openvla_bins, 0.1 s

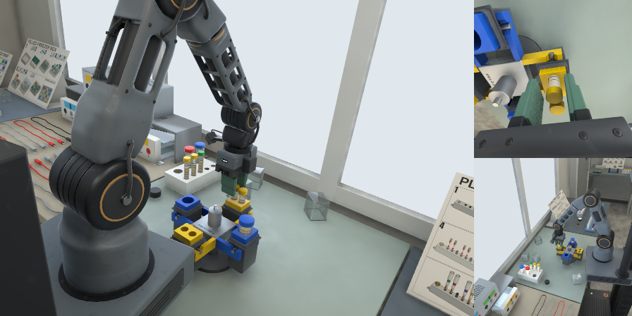R -8 70 861, -10 90 43, 59 -29 75, 31. Base. Camera 591, 9 -90 -43

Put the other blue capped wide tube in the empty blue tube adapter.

128 121 126 128 128 128 85 128 128 128
